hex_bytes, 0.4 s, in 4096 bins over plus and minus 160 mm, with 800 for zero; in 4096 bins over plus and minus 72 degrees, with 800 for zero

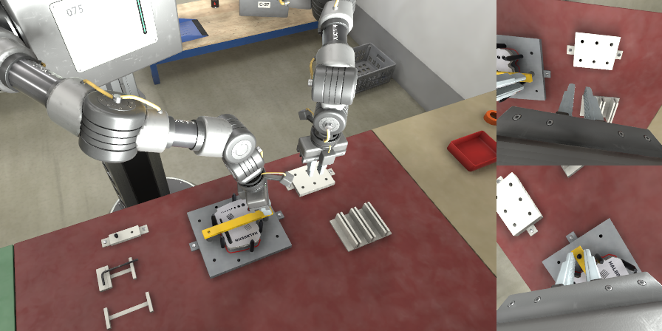R 65 832 510, 31 95 2, 5 0 -100, 18. L 193 770 586, 0 100 0, 97 0 26, 18. Camera 911, 2 79 61, 100 -2 0

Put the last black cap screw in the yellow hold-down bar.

4F08335B58127956CFD50801800800800800800D55
